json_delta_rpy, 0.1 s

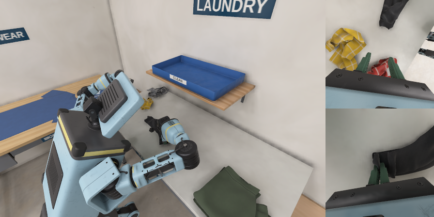R 495 -60 15, 8 13 -99, 49 86 15, 5. L 504 397 162, 11 -33 -94, -94 -33 0, 50. Base. Camera 55 -672 860, 47 65 -59, 79 -62 -6

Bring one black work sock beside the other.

{"right": {"position": {"x": 2.0, "y": 4.1, "z": 13.0}, "rotation": {"roll": -1.8, "pitch": 0.9, "yaw": 0.5}, "grip": 0.00}}
